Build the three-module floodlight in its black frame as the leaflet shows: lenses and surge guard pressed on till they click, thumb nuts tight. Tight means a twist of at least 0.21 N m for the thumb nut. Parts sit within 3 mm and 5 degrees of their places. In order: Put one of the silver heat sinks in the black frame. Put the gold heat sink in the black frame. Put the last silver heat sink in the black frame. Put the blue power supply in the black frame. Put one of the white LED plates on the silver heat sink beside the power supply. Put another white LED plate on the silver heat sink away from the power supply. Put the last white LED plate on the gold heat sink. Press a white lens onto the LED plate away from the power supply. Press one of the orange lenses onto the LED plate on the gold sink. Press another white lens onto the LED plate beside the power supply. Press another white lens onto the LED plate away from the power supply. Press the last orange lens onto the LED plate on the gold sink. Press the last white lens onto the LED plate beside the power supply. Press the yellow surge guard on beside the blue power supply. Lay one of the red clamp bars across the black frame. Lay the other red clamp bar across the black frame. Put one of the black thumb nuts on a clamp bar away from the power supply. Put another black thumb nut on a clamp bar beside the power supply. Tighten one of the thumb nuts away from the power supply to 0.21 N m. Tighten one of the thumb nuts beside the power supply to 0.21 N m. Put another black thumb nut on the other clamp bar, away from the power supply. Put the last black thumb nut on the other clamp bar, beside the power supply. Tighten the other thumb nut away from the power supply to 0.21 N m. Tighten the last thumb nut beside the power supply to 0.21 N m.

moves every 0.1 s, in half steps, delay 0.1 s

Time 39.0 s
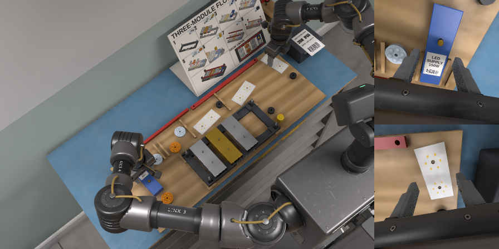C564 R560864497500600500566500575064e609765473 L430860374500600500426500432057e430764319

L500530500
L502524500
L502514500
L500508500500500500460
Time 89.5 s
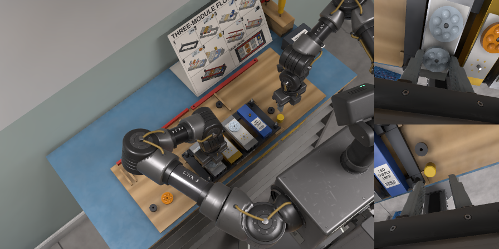C564 R562848434500600500585500553041e601748469 L493859385500600500578500563042e445763358

L498502500
hold
L500496500
L500480498
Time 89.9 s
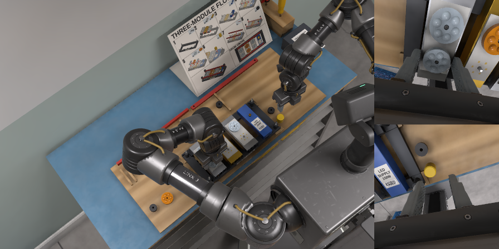C564 R562848434500600500585500553041e601748469 L492859385500600500578500563053e445763359

L498462496
L481442486
L461432472500500500504
L437440454e462446415
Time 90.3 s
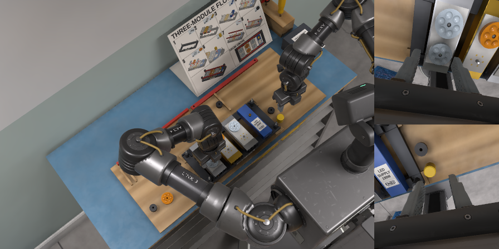C564 R562848434500600500585500553041e601748469 L490851384499600500578500563053e444758356

L420458440e453462388
L409478433e456484378
L407492431e464500377
L409504435e470508378
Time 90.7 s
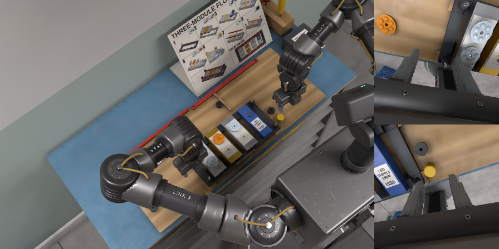C564 R562848434500600500585500553041e601748469 L473843372500600501578500563057e435750335

L411514434
L416532440
L426550445
L448568461
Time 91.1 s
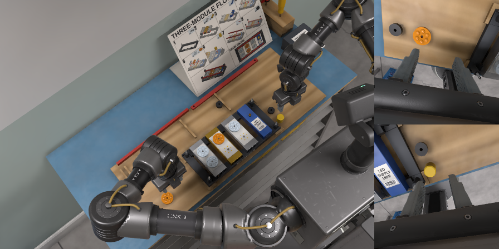C564 R562848434500600500585500553041e601748469 L456847359500600500578500563057e430754312

L472574481
L489566493
L498546498
L502522500
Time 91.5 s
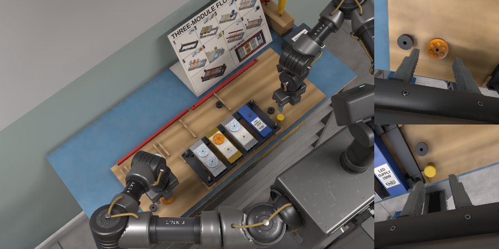C564 R562848434500600500585500553041e601748469 L450861355500600500578500563057e430763306

hold
hold
hold
L500500502
L500508502e501498508
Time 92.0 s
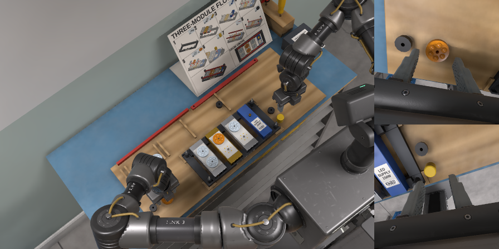C564 R562848434500600500585500553041e601748469 L450863355500600500578500563057e430764306

L500520502
L500528502
L500530502
L498524500
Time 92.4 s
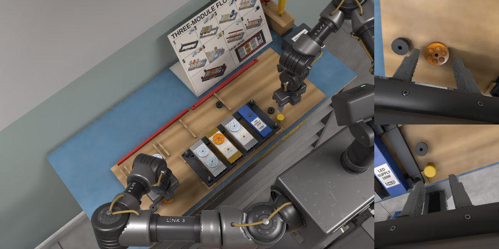C564 R562848434500600500585500553041e601748469 L450866355500600500578500563057e430765308

L500514500
L502506500500502500460
L500502500500502500460
L500502500500500500460
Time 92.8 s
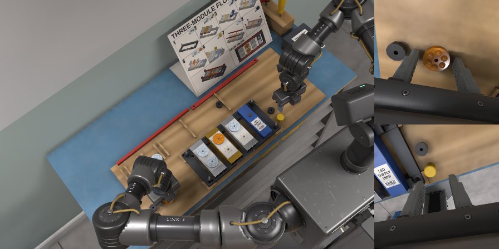C564 R562848434500600500585500553041e601748469 L450870355500600500578500563053e430768309

L500502500500500500490
L500502500500500500490
L500502500500500500490
hold
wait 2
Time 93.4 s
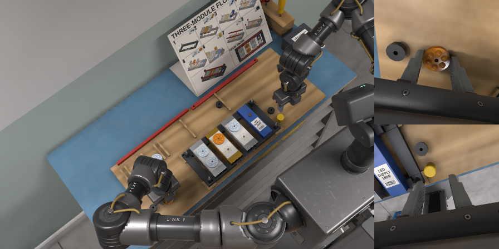C564 R562848434500600500585500553041e601748469 L450870356499600500578500562043e430768309

L500482500
L502460502
L507428505
L517410510
L541412528e503446534
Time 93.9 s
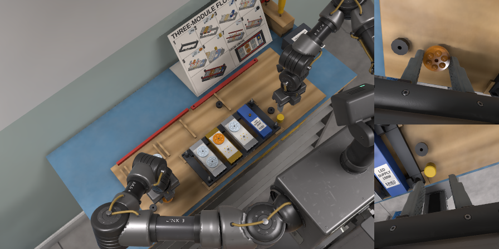C564 R562848434500600500585500553041e601748469 L451862356500600500578500563043e430764307

L565428548e507450572
L583454564e512464603
L591476569e520478619
L597490571500500498500e528486626
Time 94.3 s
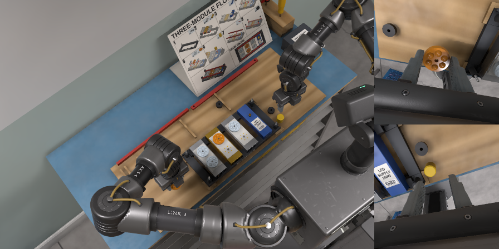C564 R562848433500600500585500553041e601748469 L462848364499600500578501563043e431754319

L597498571
L597500571
L597500571
L597504571
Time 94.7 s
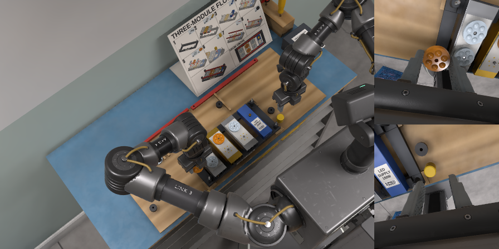C564 R562848434500600500585500553041e601748469 L481847378500600500578500563043e438753345

L595510571e569504610
L587522564
L576530555
L549536533
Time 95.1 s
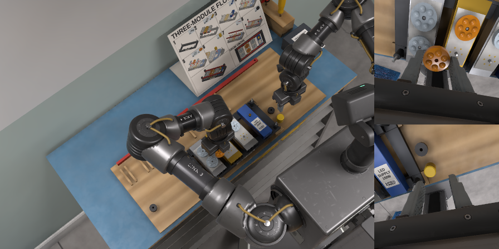C564 R562848434500600500585500553041e601748469 L499848391500600500578500563043e452754367

L524536518
L507524505
hold
hold
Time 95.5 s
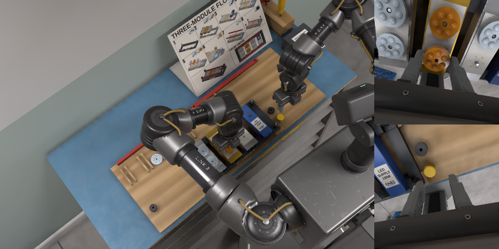C564 R562848434500600500585500553041e601748469 L508855397500600500578500563043e458760374

hold
hold
hold
hold
